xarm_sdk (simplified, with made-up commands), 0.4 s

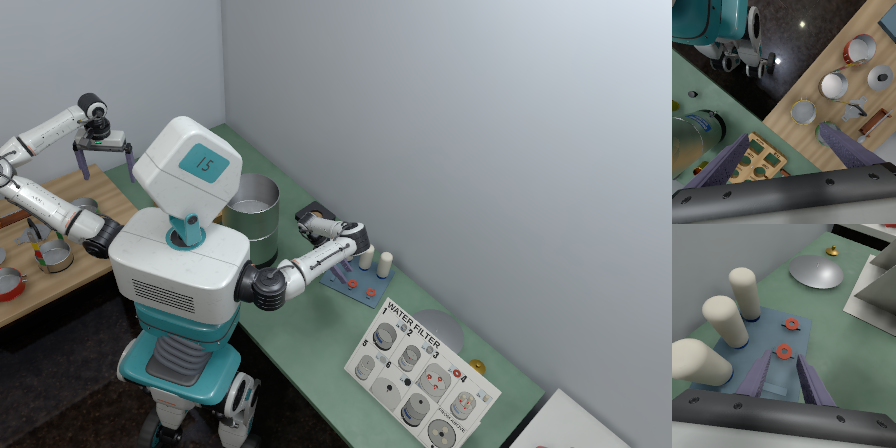R 477 -384 56, -3 -63 -78, -100 5 -1, 47. L 302 387 406, 0 0 -100, -32 95 0, 128. Base. Camera -756 -521 1586, 69 11 -72, 28 -95 11
right.set_servo_cartesian([476.5, -384.2, 56.5, -179.4, -39.0, -93.3])
right.set_gripper_position(312)
left.set_servo_cartesian([301.7, 386.9, 405.8, 179.9, 0.1, -161.0])
left.set_gripper_position(850)
base.move(0.0, 0.0, 0.0)

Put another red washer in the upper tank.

right.set_servo_cartesian([476.3, -400.8, 49.7, -179.6, -24.6, -96.4])
left.set_servo_cartesian([301.5, 386.4, 406.0, 179.9, 0.1, -161.0])
